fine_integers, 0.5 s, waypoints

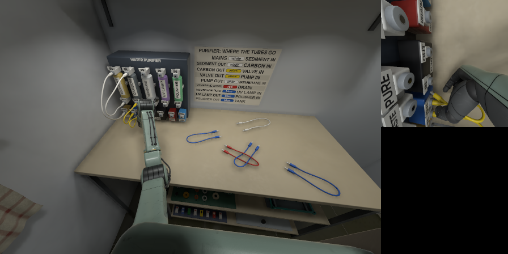R 438 -740 70, 74 -60 -30, -27 14 -95, 26, tips 19 25 148, 20 87 150, 8 53 89, -13 48 80. Base. Head -84 43. Camera 38 -83 626, 7 -73 -68, -100 -10 0
43845,-74028,7011,-10120,19590,-14803,2595,1914,2505,14826,1993,8749,15044,819,5272,8916,-1344,4840,7981,0,0,0,-14725,7491

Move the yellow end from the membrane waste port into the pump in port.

44254,-75288,6595,-8613,19529,-14025,1118,2029,3699,14705,2107,7454,14852,815,5273,8866,-1344,4840,7882,0,-1,-1,-14717,7491
